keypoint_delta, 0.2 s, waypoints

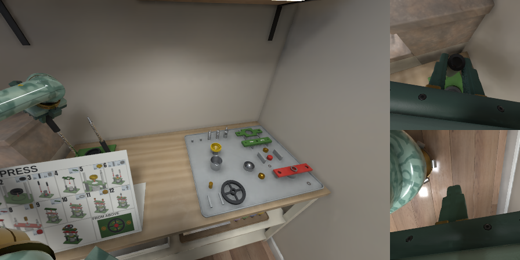R 305 950 -96, 11 98 17, 91 -17 37, 0. L -636 308 478, -67 71 20, 30 0 96, 23. Base. Head 20 38. Camera 1416, 0 61 79, 100 0 0

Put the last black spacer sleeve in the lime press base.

R500500500 L500532500499501494502501503 B500500500
